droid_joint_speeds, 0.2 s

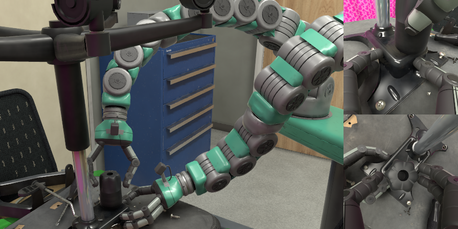R joints -17 19 13 14 19 18 -3, 819 -67 837, 25 45 -86, 95 -27 13, 57, tips 0 -38 145, 12 36 147, -12 36 147. L joints -44 20 27 27 -6 -22 65, 793 -46 763, 95 -14 -29, -14 -99 0, 52, tips 0 29 145, 12 -37 146, -12 -45 146. Camera 1036 697 1281, -42 -85 -33, -90 44 1

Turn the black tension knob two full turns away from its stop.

[0.00, 0.00, 0.00, 0.00, 0.00, 0.00, 0.00, 0.59, 0.000, 0.019, 0.005, 0.000, -0.025, 0.000, 0.000, -0.021, 0.000, 0.00, 0.00, 0.00, 0.00, 0.00, 0.00, 0.00, 0.70, 0.000, 0.000, 0.000, 0.000, 0.000, 0.000, 0.000, 0.000, 0.000]
